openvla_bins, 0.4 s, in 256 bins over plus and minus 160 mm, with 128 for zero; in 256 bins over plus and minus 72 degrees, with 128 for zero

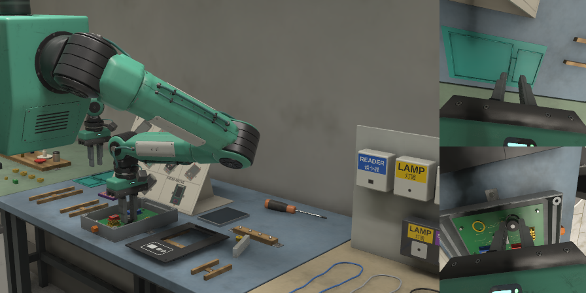R -258 200 1725, 1 97 24, -70 18 -69, 22. L -448 57 2199, -1 97 24, -70 17 -70, 23. Base. Camera 638, 0 -97 -23

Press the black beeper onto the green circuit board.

129 133 128 128 128 128 0 128 128 128 128 128 128 53 128 128 128
